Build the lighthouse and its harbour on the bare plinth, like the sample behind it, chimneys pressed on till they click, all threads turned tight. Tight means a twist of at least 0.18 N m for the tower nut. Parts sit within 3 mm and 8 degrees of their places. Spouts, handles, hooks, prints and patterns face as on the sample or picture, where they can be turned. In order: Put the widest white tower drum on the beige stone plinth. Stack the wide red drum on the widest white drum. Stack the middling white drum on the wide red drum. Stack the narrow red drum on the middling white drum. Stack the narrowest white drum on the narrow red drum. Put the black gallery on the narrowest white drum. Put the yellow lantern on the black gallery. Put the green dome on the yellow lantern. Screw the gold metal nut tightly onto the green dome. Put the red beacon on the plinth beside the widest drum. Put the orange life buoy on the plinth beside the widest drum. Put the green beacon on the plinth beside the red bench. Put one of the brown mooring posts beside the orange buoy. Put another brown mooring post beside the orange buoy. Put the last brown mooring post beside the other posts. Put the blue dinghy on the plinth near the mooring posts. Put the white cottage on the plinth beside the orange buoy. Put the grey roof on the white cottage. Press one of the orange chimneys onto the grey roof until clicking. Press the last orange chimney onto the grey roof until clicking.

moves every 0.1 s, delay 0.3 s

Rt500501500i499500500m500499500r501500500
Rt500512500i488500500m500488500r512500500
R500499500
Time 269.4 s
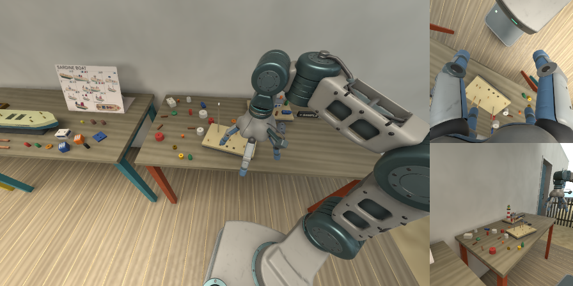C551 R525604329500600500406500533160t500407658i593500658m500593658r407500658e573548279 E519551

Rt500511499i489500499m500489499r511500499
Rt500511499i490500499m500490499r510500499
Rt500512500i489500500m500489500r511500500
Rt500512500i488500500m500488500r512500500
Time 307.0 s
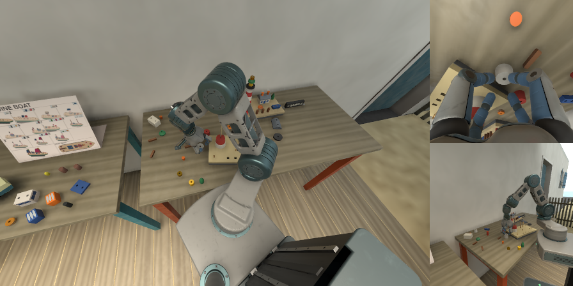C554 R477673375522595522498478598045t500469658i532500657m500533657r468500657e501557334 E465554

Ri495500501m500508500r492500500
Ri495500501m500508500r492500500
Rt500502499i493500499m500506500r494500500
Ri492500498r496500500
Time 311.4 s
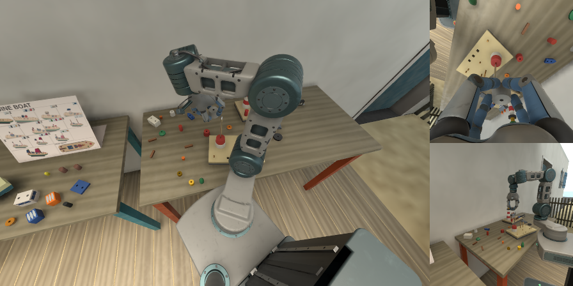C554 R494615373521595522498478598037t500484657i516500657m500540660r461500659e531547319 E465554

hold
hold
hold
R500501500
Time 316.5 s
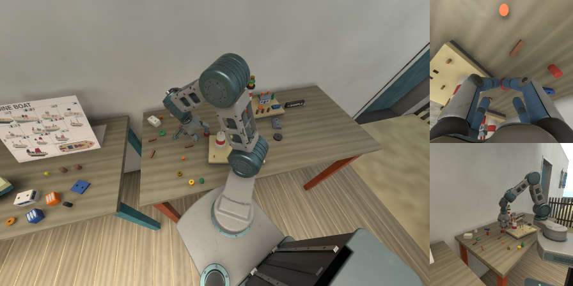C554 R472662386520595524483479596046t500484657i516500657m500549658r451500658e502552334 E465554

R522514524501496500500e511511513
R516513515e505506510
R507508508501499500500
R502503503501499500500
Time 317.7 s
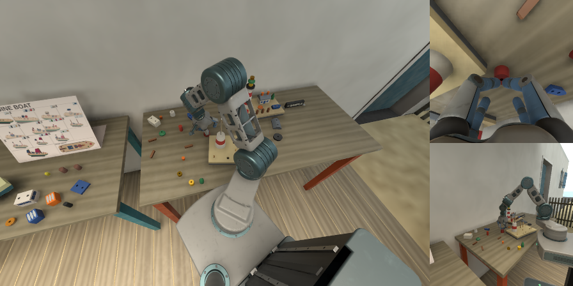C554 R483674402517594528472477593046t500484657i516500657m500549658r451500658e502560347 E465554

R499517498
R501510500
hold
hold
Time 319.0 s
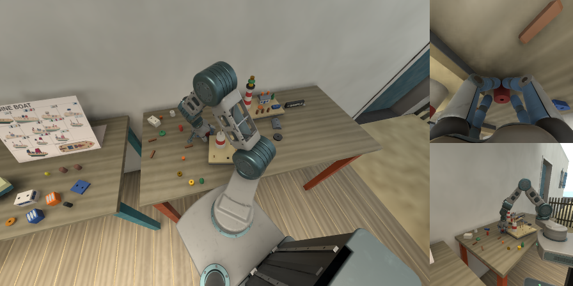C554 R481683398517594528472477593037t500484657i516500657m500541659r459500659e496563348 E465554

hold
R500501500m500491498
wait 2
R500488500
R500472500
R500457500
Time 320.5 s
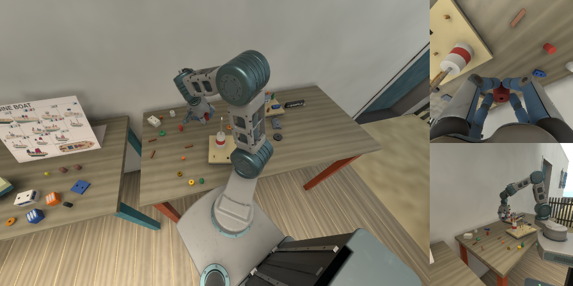C554 R481642397516594529472476593033t500484657i516500657m500536659r465500659e512550333 E465554

R529464464
R529473465
R525482469
R518495478
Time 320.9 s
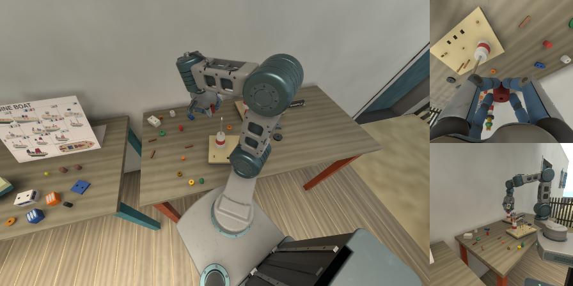C554 R491621386516594529472476593033t500484657i516500657m500536659r465500659e526547322 E465554

R512506486
R506507493
hold
hold
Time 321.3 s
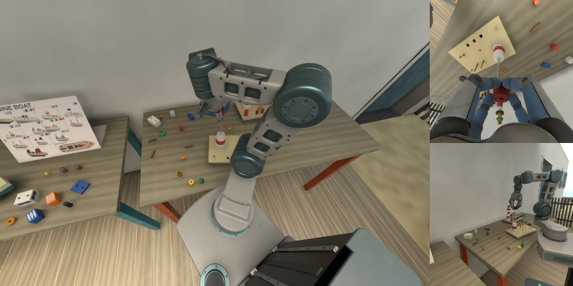C554 R500615374516594529472476593033t500484657i516500657m500536659r465500659e539548315 E465554

hold
hold
R501501501
R501503501500500501500
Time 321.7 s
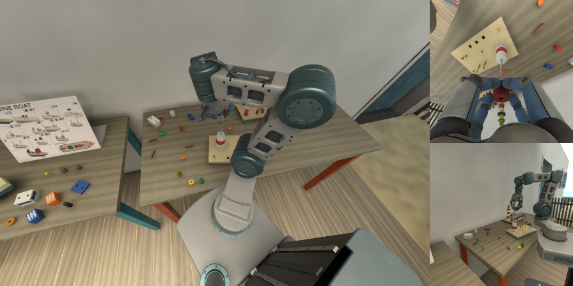C554 R501617373517594529472477593033t500484657i516500657m500536659r465500659e541549315 E465554

R501504500
R501505500
R500505500
R500505500
R500504500
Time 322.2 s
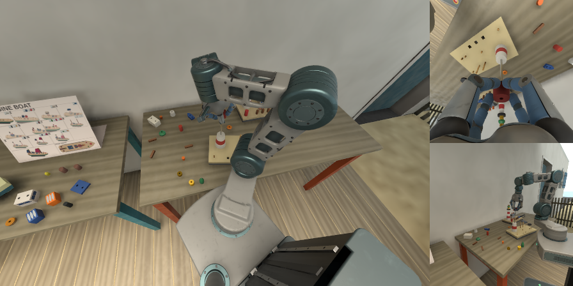C554 R501618373516594529472477593033t500484657i516500657m500536659r465500659e542549314 E465554

hold
hold
hold
R500511500
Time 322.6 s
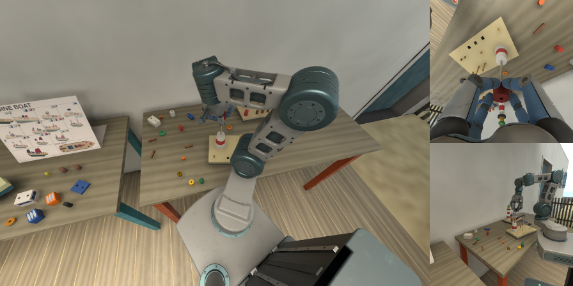C554 R502620374516594529473477593033t500484657i516500657m500536659r465500659e542549314 E465554

R500523500
R500528500e501496498
R500529500
R501530499
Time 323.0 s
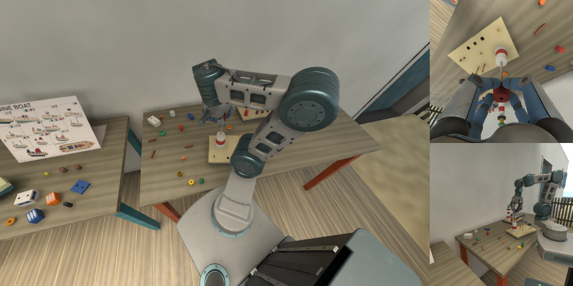C554 R501623374516594529472477593033t500484657i516500657m500536659r465500659e542549313 E465554

R500531500
R500531500
R501529500
R500526500
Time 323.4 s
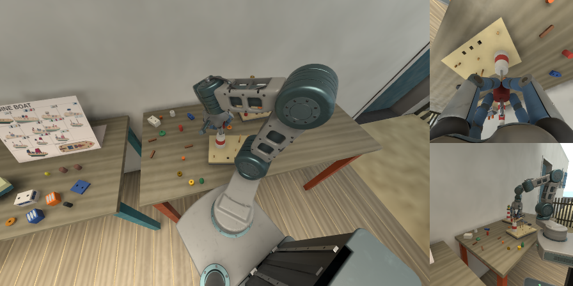C554 R501637374517594529472477593033t500484657i516500657m500536659r465500659e540548314 E465554

R500522500
R500512500
hold
hold
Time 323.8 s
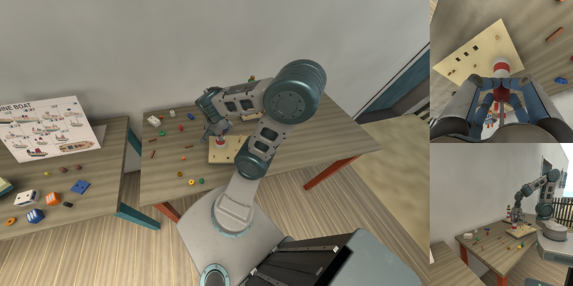C554 R502649373516594528473477593033t500484657i516500657m500536659r465500659e535547316 E465554

hold
R500500500
Rm500508500r492500500
hold
Rm500507499r493500499
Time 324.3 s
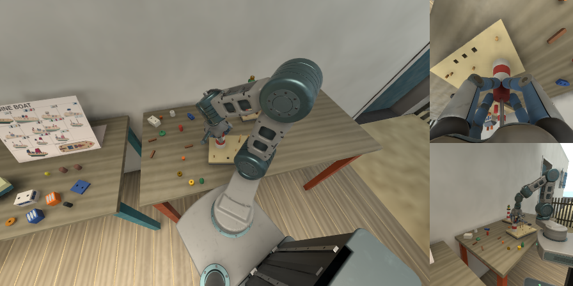C554 R502651374516595528473477593033t500484657i516500657m500536659r465500659e533547317 E465554

Rm500507499r493500499
Rm500503499r496500499
hold
Rm500500499
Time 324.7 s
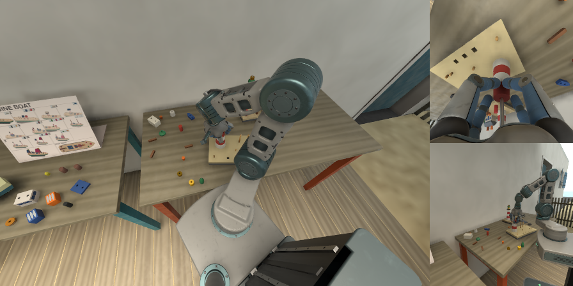C554 R502651374516595528473477593040t500484657i516500657m500543659r458500659e533547317 E465554

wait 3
R496489493t500478500i522500500m500492500r508500500
R489479485
R477481478500499500500t500483500i518500500
R464489478499497500500e489498507
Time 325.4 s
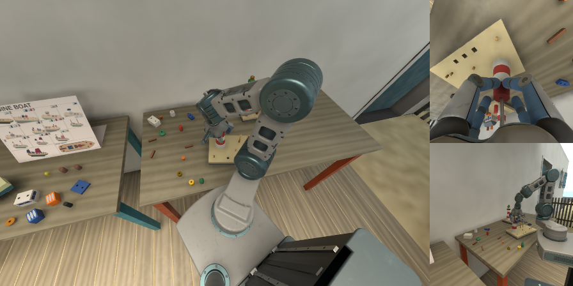C554 R502651374516595528473477593042t500484657i516500657m500545658r454500658e533547317 E465554

R452501497498495500500
R449511517498493500500
R447515535498491501500
R452516542498491501500
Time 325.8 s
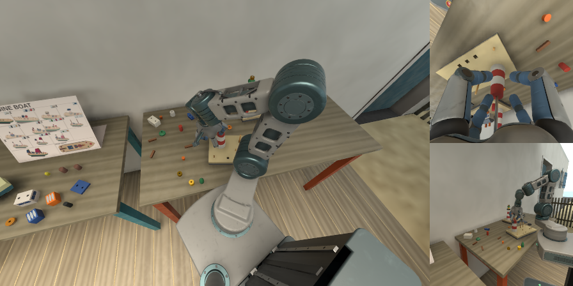C554 R492643366515595529470477593056t500463658i537500658m500538658r462500658e536547317 E465554

R459515546499492501500
R461516550499491501500
R464516552499491501500
R466516553499491501500
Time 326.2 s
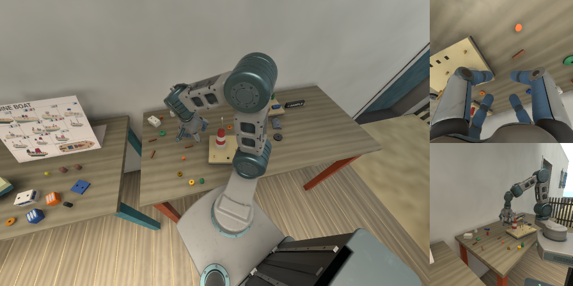C554 R470649378512596527460480589056t500463658i537500658m500538658r462500658e513549328 E465554

R466516554499491501500
R466516555500492501500
R467516554500492502500
R467516554500492502500
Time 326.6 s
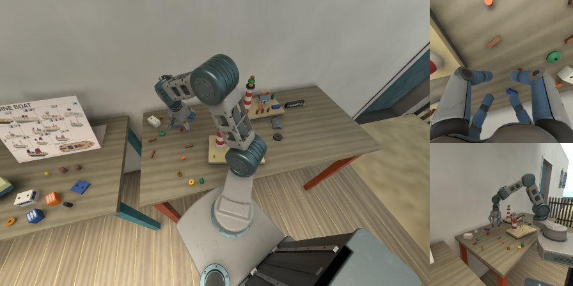C554 R454656399508596525449482584056t500463658i537500658m500538658r462500658e494557342 E465554

R467515554500492501500
R468515552499492501500e469545534
R471515546500492501500e472547529
R477515539500494501500
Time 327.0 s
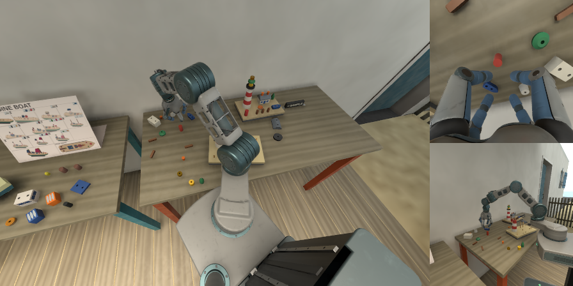C554 R437664425504597524438484577056t500463658i537500658m500538658r462500658e475574362 E465554

R482514529500496501500
R488513520501497500500
R495507511
hold
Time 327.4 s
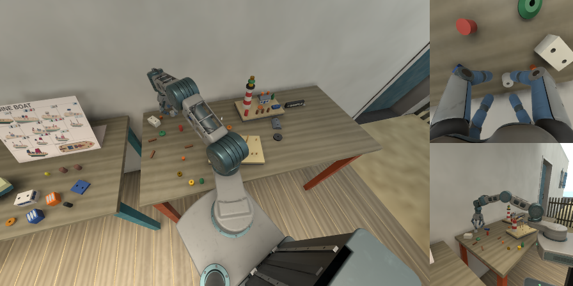C554 R426670444501598521431485571056t500463658i537500658m500538658r462500658e463594372 E465554

R500500501
hold
hold
hold
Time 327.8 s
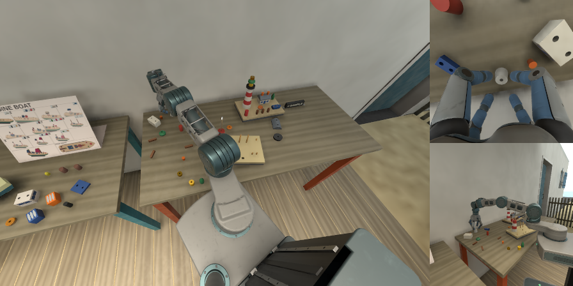C554 R423673447501598522430485569056t500463658i537500658m500538658r462500658e461598373 E465554

hold
R500508500t500505500i494500500m500495500r506500500
R500515500
R500518501t500505500m500495500r506500500
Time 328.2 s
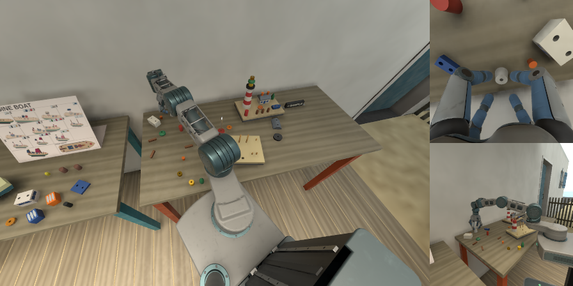C554 R423673448501597523430484569056t500463658i537500658m500538658r462500658e461598373 E465554

R500516500500499501500t500505500i494500500m500495500r506500500
R499512500t500505500i494500500m500495500r506500500
R500507500t500505500i494500500m500495500r506500500
R500503500t500505500i494500500m500495500r506500500
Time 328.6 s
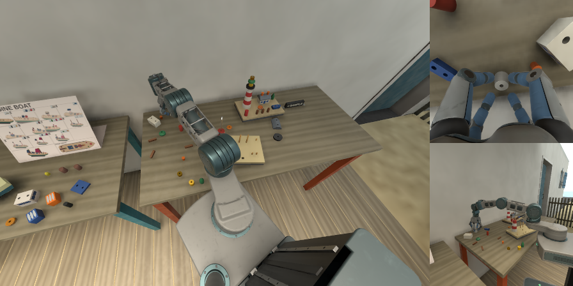C554 R423680448500597522429484569044t500469658i531500658m500532658r469500658e461601374 E465554

R500501500t500505500i494500500m500495500r506500500
Rt500505500i494500500m500495500r506500500
Rt500506500i499500500m500495500r501500500
Rt500500499i500500499m500497500r501500499
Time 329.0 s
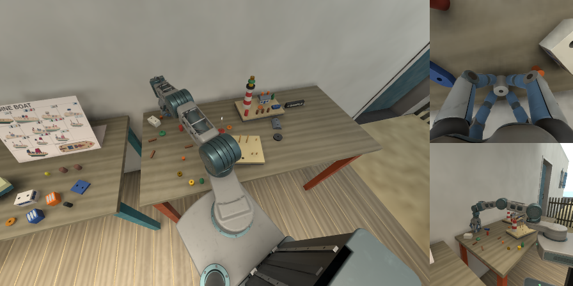C554 R423682448500597522429484569033t500474658i525500658m500527658r475500658e461602374 E465554

Rt500504497i492500496m500494497r509500496
Rt500508496i485500494m500488494r515500493
Rt500511495i482500492m500484492r519500491
Rm500485493r518500492
Rt500510496
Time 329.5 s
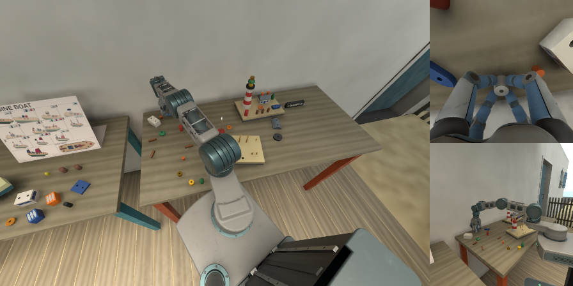C554 R423682448500597522429484569028t500477657i524500658m500524658r476500658e461602374 E465554

Rr517500492
hold
hold
R506489495
R514478489
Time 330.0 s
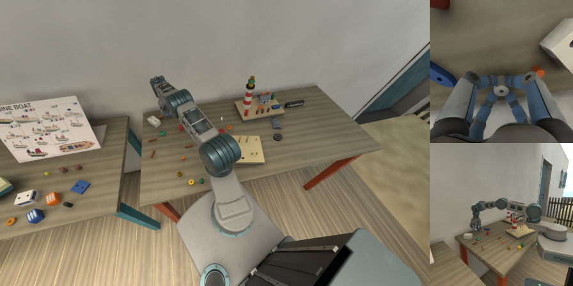C554 R423682448500597522429484569026t500478657i522500658m500523657r478500658e461602374 E465554

R525469481
R532467473e536452484
R537466467
R541466465
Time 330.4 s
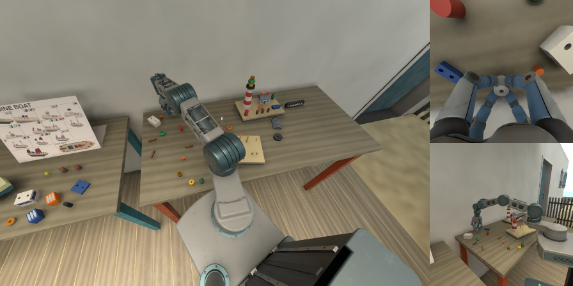C554 R427676444500597523429483569026t500478657i522500658m500523657r478500658e465595373 E465554

R541466465
R540466465
R541466465
R541466465
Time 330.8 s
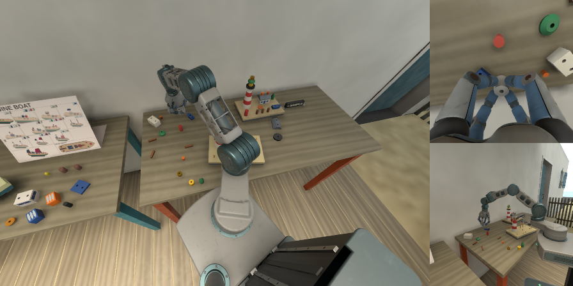C554 R443661431499597524429483569026t500478657i522500658m500523657r478500658e482573364 E465554

R541465466
R540465466
R540466465
R540466465
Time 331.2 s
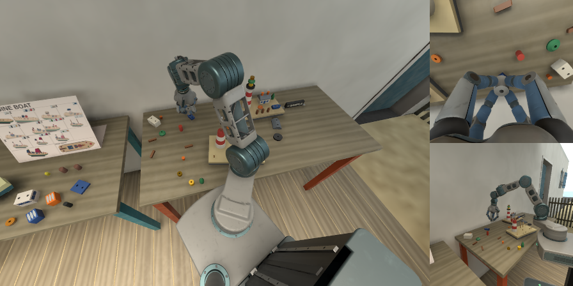C554 R463644414499597524429483569026t500478657i522500658m500523657r478500658e505555345 E465554

R541466466
R541466466
R540466466
R539467467
